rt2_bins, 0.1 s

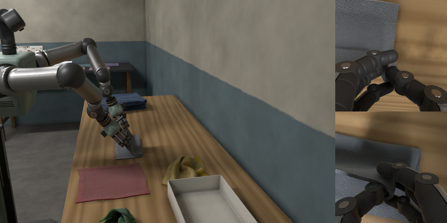R 563 -117 75, 59 16 -79, 25 -97 -1, 0, tips 0 -8 145, 23 -7 143, 0 9 149, -23 -4 143. L 570 112 76, 38 0 -93, -1 100 0, 0, tips 0 2 142, 23 -1 143, 0 -16 148, -23 -2 144. Base. Camera 488 -1581 674, 19 94 -29, 98 -19 0

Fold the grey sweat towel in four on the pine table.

0 124 128 123 128 128 128 255 128 128 128 128 128 128 128 128 128 128 128 128 124 128 123 128 128 128 255 128 128 128 128 128 128 128 128 128 128 128 128 128 128 128
